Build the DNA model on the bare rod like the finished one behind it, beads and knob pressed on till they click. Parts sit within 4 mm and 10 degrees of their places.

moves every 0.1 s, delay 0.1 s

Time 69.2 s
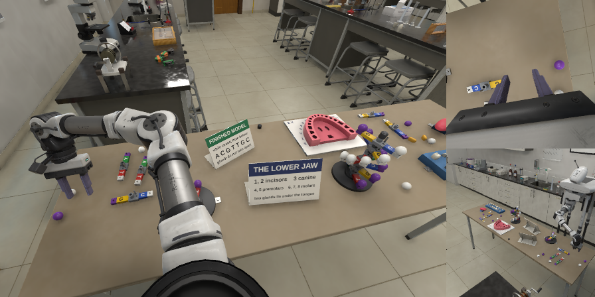C546 R384639331508592461402500479048e466573328 E487546

R449515489503506501500
R457518491503505501500
R467518492503504500500
R480515494502503500500
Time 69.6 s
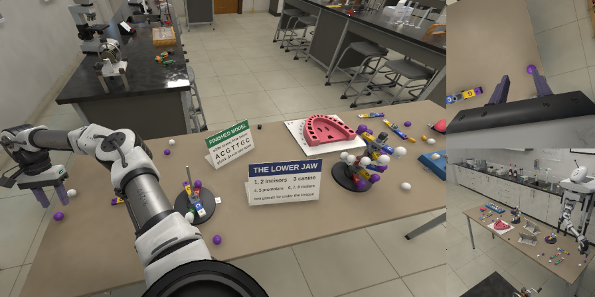C546 R364646327505593465401500486048e446578318 E487546

R490511497
R497506500501501501500
hold
hold
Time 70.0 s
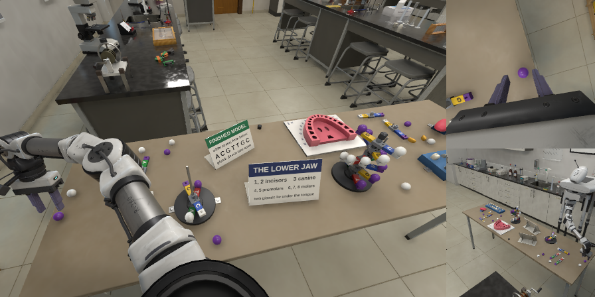C546 R360650325504594466401500488048e441581314 E487546

R500500500
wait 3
R499503499
R499506497
R499513496500501500500
